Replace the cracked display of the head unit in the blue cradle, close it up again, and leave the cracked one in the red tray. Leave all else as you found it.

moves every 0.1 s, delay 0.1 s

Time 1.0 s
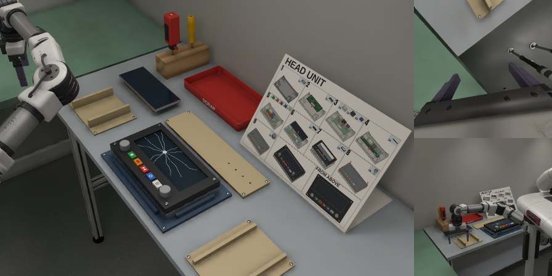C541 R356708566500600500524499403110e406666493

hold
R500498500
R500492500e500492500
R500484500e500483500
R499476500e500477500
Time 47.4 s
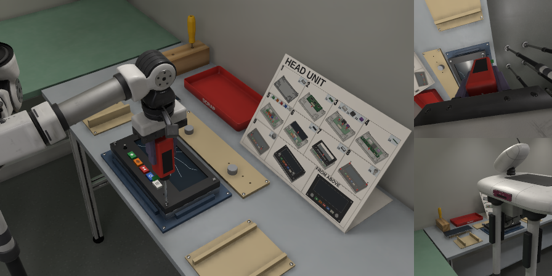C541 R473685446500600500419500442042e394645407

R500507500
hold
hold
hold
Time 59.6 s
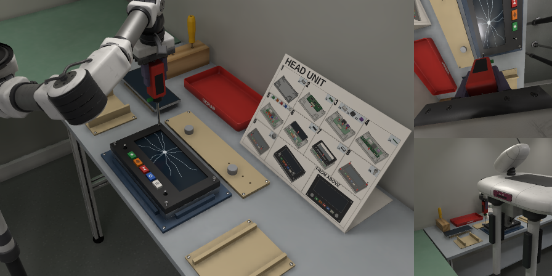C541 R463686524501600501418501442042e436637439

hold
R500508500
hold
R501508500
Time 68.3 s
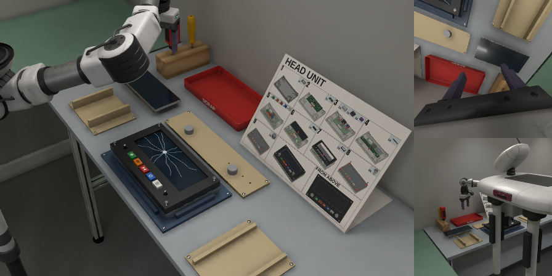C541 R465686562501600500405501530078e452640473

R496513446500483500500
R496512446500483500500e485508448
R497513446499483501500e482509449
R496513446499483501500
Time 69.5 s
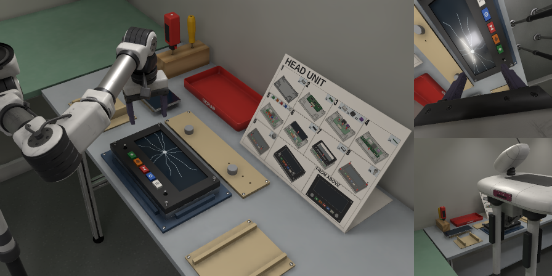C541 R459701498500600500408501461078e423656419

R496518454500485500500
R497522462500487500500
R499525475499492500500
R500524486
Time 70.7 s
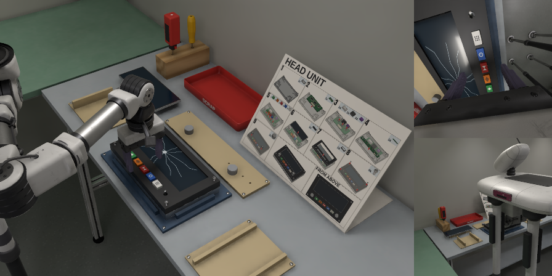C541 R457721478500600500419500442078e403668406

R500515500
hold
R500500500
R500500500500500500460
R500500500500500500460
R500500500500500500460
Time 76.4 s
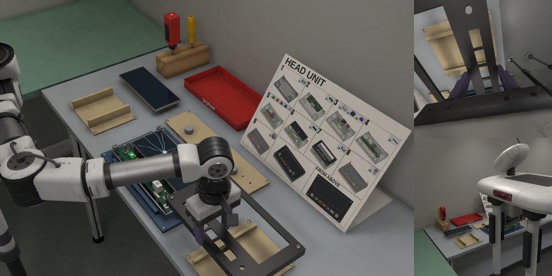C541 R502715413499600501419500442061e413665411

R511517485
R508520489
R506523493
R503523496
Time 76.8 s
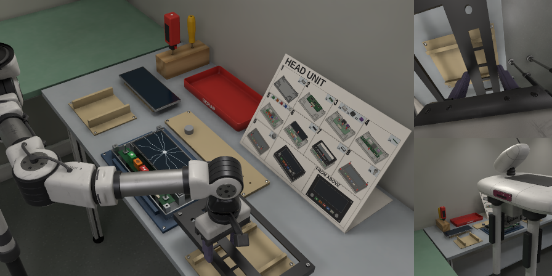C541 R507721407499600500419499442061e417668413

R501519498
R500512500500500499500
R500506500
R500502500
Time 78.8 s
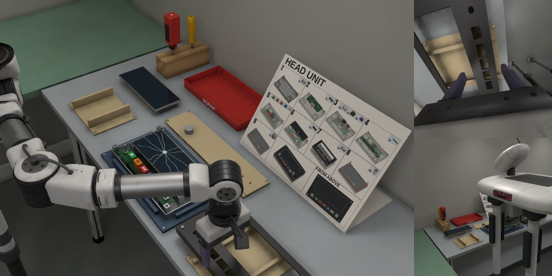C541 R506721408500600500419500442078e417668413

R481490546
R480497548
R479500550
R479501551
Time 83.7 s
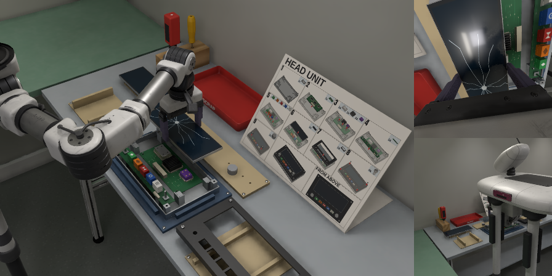C541 R484717512499600499419499442100e442665437

R522499551
R522499551
R523499551
R523499550
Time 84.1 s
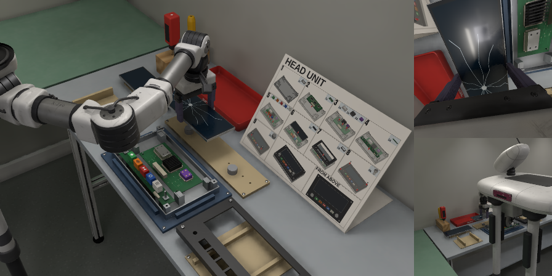C541 R492717531499600499419499442100e451664451

R523499550
R522499550
R522499550
R523498550501500499500
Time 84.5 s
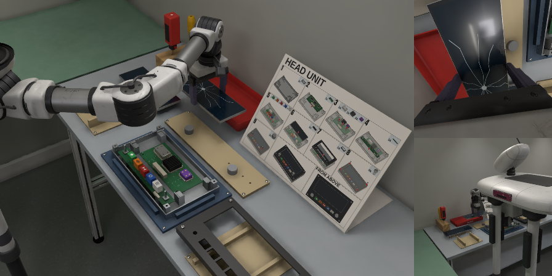C541 R502717551499600499419499442100e457664474

R523498549
R521499546
R517499538
R514499529
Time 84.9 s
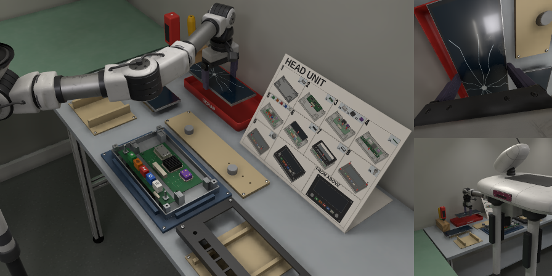C541 R512717574499600500419499442100e458664504

R508499515
hold
R502499498
R501498499
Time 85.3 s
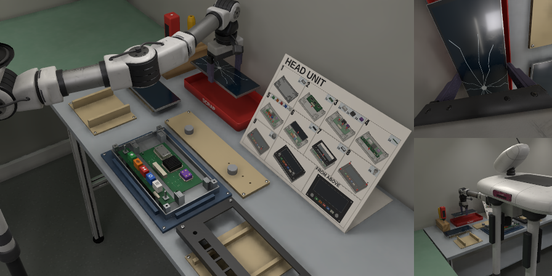C541 R514717580500600500419500442100e456664510

hold
hold
hold
R503507495
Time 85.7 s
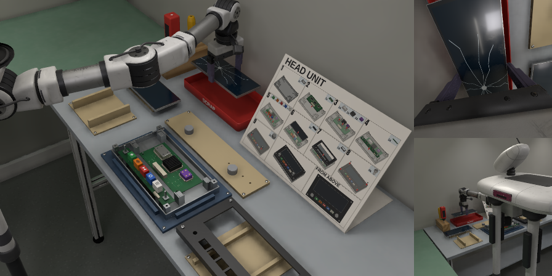C541 R514717579500600500419500442100e456664510

R506516490
R507525489
R506528491
R503531495
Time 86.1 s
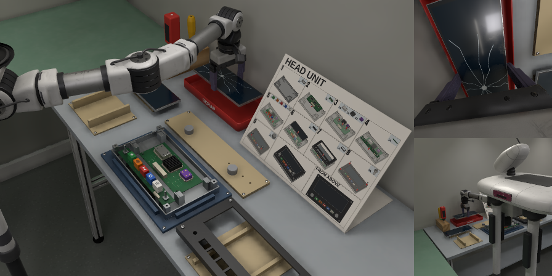C541 R517726576500600500419500442100e457668508

R501530498
R500525500
R500518500
R500509500
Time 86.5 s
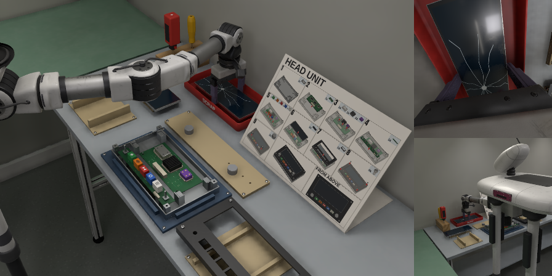C541 R517737575500600500419500442100e457673508

hold
hold
R500499500500500500510
R500500500500500500505
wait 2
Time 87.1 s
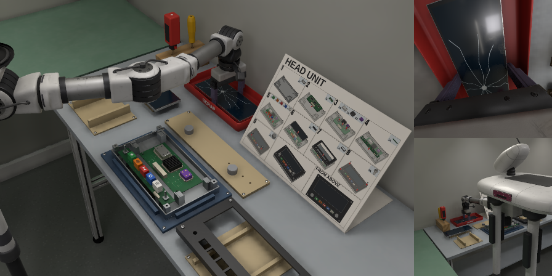C541 R517738575500600500419500442100e457674508

hold
hold
R500500499
hold
hold
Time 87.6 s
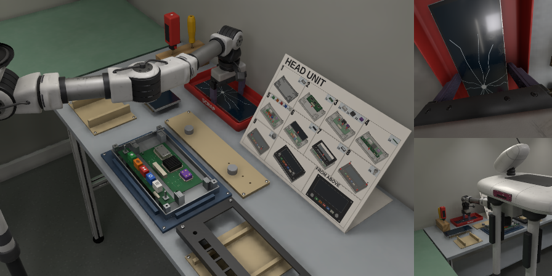C541 R517738575500600500419500442105e457674508

hold
R500478500
R499457500500500500505
R493449500
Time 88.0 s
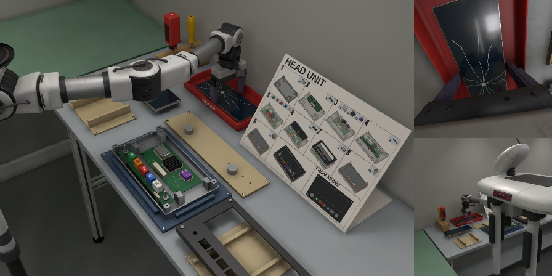C541 R517730575500600500419500442105e457670507

R484459500
R470473501
R458485501
R450493500e503498471
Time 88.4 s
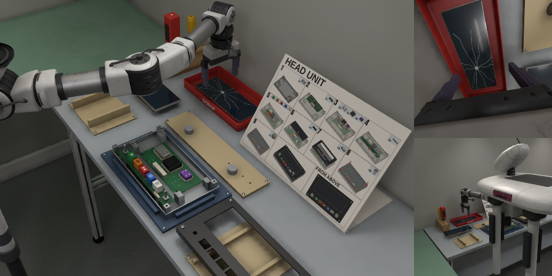C541 R506717575501600500419500442110e458663499

R447498500e502501474
R446501501e501501479
R446501501e501502485
R446500501e500500487
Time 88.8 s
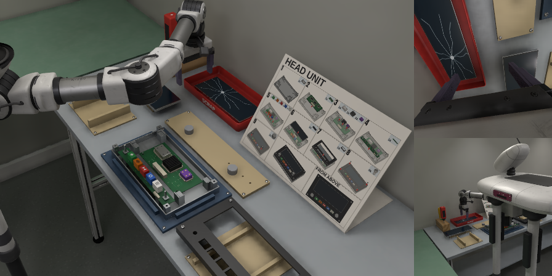C541 R484717576501600500419501442110e459663489

R446501500e500500491
R448503501
R452504501
R462508501
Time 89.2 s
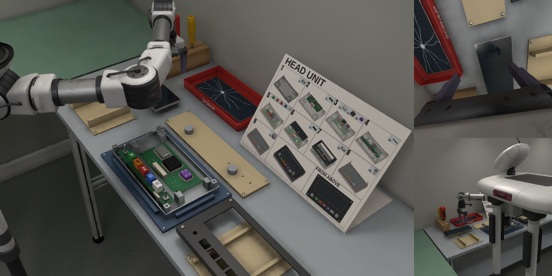C541 R465717576501600500419501442110e459663487

R474511500
R487509501
hold
hold
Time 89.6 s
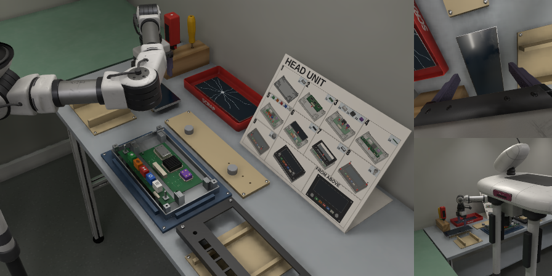C541 R456720577501600500419501442110e459665487

hold
R492506510
R485513521
R483523523
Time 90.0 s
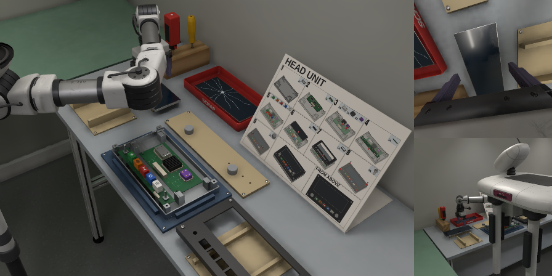C541 R453723581500600500419500442110e459666491

R488529517
R494528509
R497522504
R500512501500500500500
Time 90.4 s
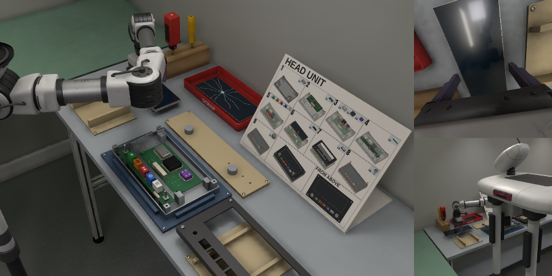C541 R450733585500600500419500442110e459670496

R500505499
hold
R500500500500500500460
R500500500500500500460
R500500500500500500460
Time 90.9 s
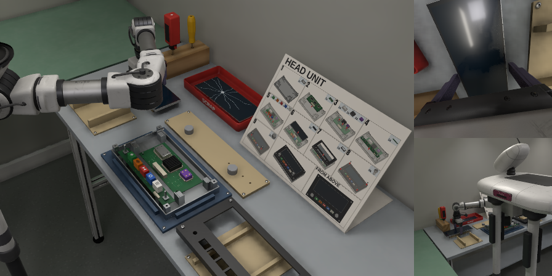C541 R450735585500600500419500442110e459671496

hold
R500500500500500500460
R500500500500500500490
R500500500500500500490
R500500500500500500490
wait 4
R500493500
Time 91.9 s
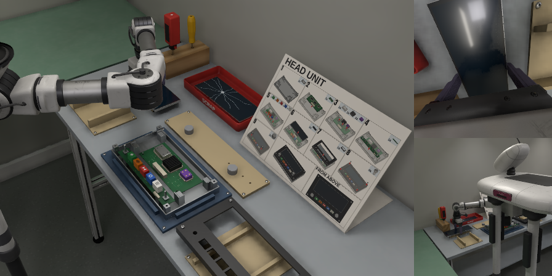C541 R450735585500600500419500442100e459671496

R500484500
R501471496
R502462490
R506462478
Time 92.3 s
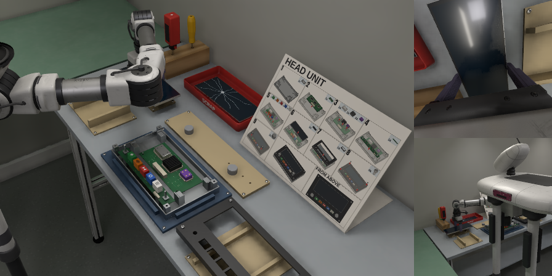C541 R450727584500600500419500442100e459668495

R508470466e500491466
R511482456e498496456
R513492451
R514498448
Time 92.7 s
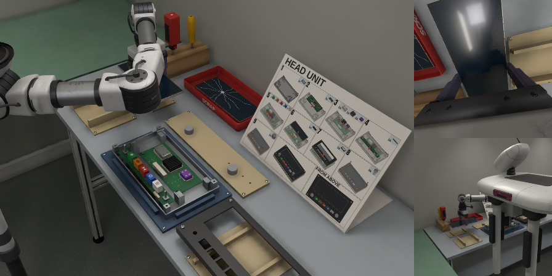C541 R454717570500600500419501442100e459663482

R513499448
R513500448
R513499448
R514499448
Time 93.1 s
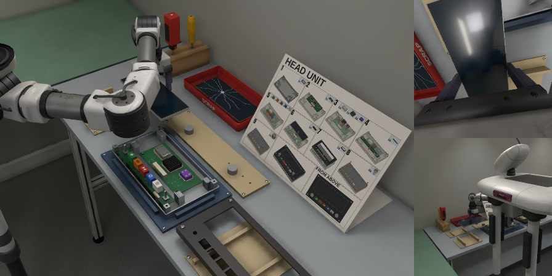C541 R459717545500600500419500442100e452664456

R513499448
R513500448
R513499448
R513499448
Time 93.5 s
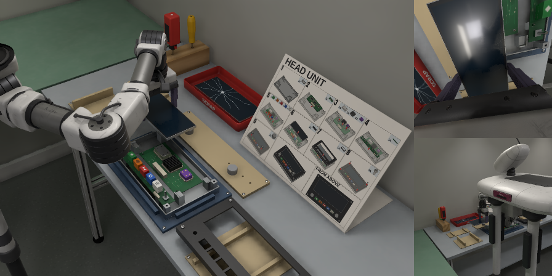C541 R464717526500600500419500442100e445665441

R513499448
R513500448e470506467
R514501449e471508471
R513506452
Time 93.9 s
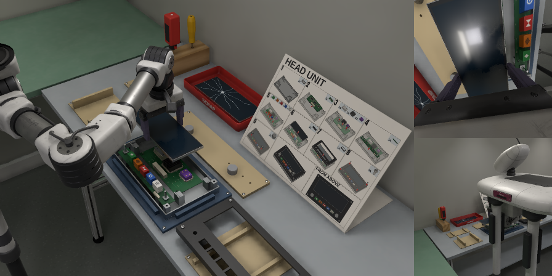C541 R470717502500600500419500442100e429668422

R511512457
R507519470
R504521484
R502514494499500500500
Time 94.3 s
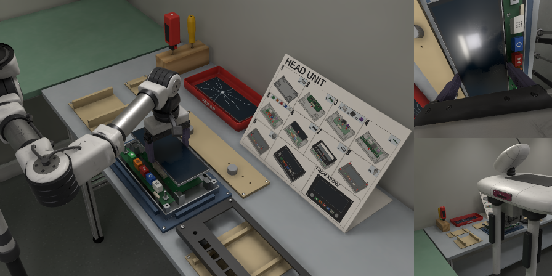C541 R473724489500600500419500442100e421672416

hold
hold
hold
R499502501
R499505501
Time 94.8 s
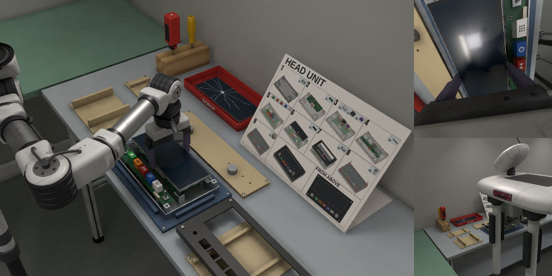C541 R473726489500600500419500442100e421673416

R499510500
R500511500
R500507500
hold
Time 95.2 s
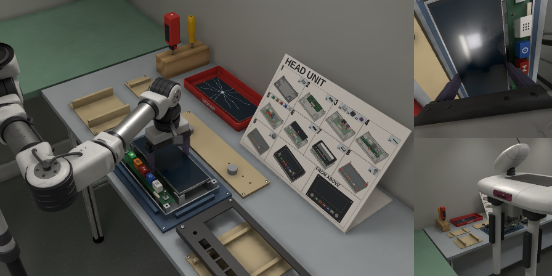C541 R473729489500600500419499442100e421674416

hold
hold
R500501500500500501510
hold
hold
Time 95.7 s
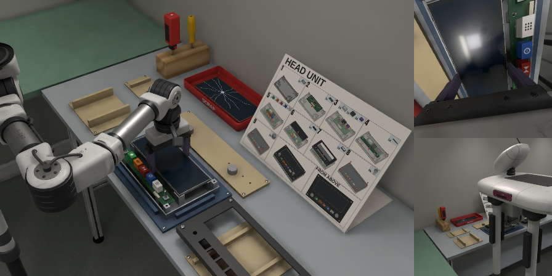C541 R473730489500600500419500442101e421675416

hold
hold
hold
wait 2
R500491500
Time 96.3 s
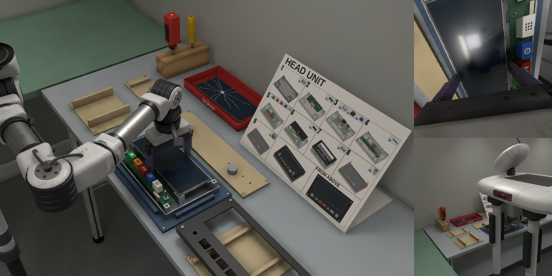C541 R473730489499600500419499442110e421675416

R500480499500500500468
R503471492
R507469482
R514476469
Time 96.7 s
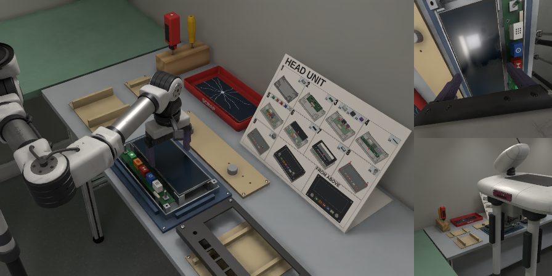C541 R474721487499600500419499442095e420671415

R519486457
R522494450
R522498449
R522500449
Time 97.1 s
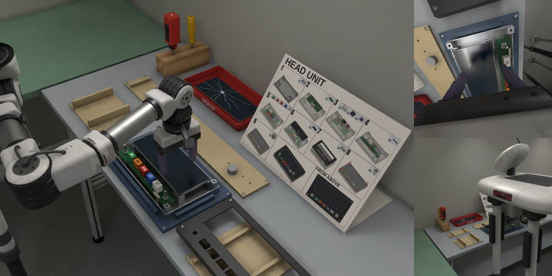C541 R482716466499600500419499442078e413668411

R523500448
R523500448e493504496
R522500448
R522501449
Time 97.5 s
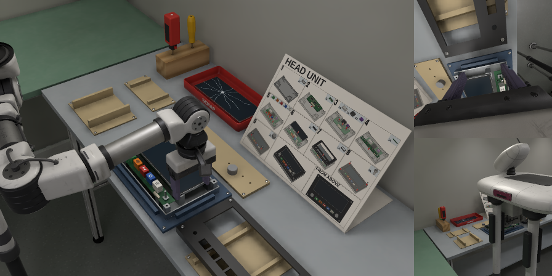C541 R490716447499600501419499442078e410668409

R523501449499501499500
R523500449
R523499448
R522500450
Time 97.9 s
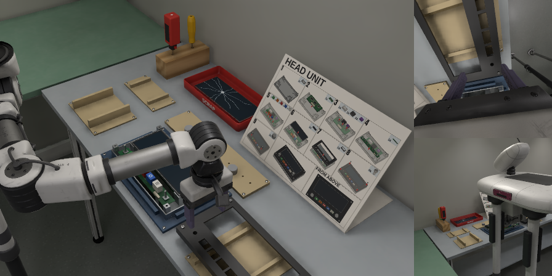C541 R499716426499600500418499443078e411668410

R521501454
R517503463
R513504473
R507504486
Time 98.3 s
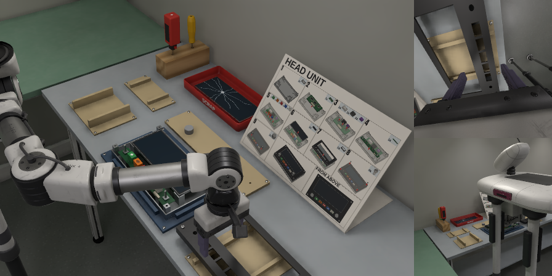C541 R506717408499600500418499443078e417667413

R503502495
hold
hold
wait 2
R500514500
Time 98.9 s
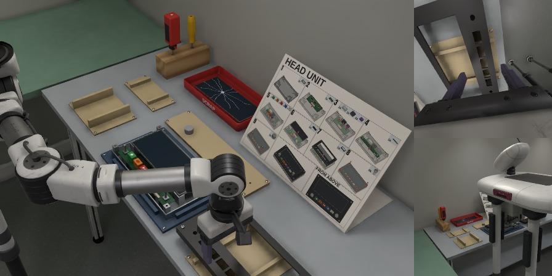C541 R507718406499600500418499443078e419667414

R500528500
R500533500
R500526500
R500515500
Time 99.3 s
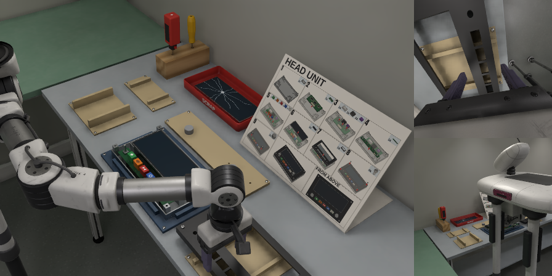C541 R508726406499600500418499443078e418671414

R500506500
hold
R500500500500499500460
R500500500500499500460
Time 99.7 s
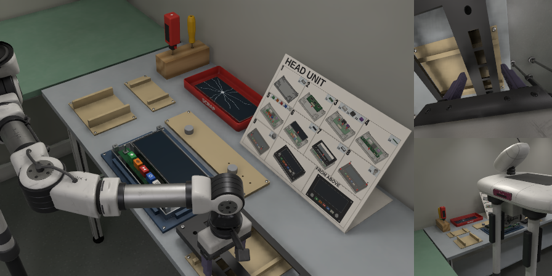C541 R508730406499600500418499443078e418673414

R500500500500500500460
hold
hold
R500500500500500500460
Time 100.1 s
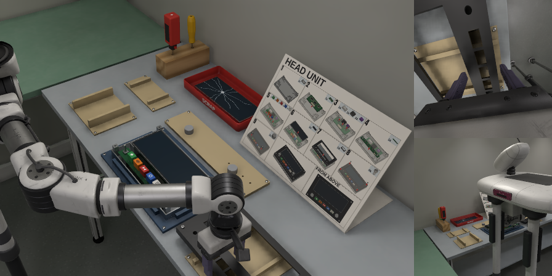C541 R508730406499600500418499442067e418673414

R500500500500500500490
R500500500500500500490
R500500500500500500490
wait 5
R500489500
R499478500
R498472502
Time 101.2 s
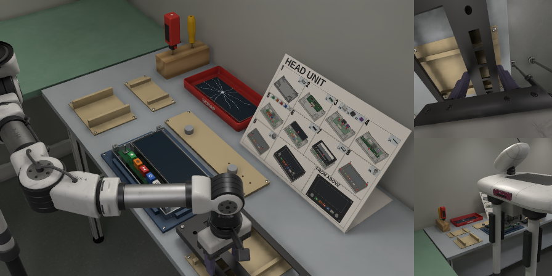C541 R507728406499600500418499442061e418671414

R497473504
R494476509
R491480513
R487485517
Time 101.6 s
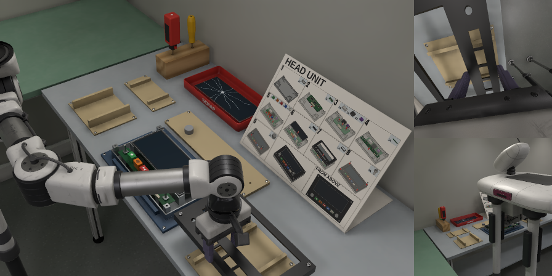C541 R506719407499600499418499442061e417667413

R486490519
R485494521
R485496522
R485498522
